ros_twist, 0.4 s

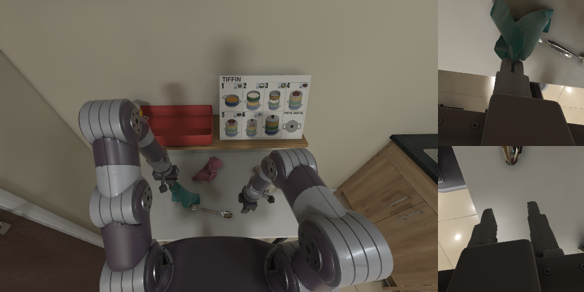R 334 -121 162, 0 14 -99, 100 0 0, 40. L 405 224 268, 8 0 -100, 0 -100 0, 2. Base. Head 0 48. Camera 21 0 953, 67 0 -74, 0 -100 0

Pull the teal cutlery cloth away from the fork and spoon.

right_twist: {linear: {x: 0.000, y: 0.000, z: 0.000}, angular: {x: 0.00, y: 0.00, z: 0.00}}
right_gripper: {position: 0.040}
left_twist: {linear: {x: 0.000, y: 0.000, z: 0.000}, angular: {x: 0.00, y: 0.00, z: 0.00}}
left_gripper: {position: 0.000}
cmd_vel: {linear: {x: 0.000, y: 0.000}, angular: {z: 0.000}}
head: {pan: 0.00, tilt: 0.00}
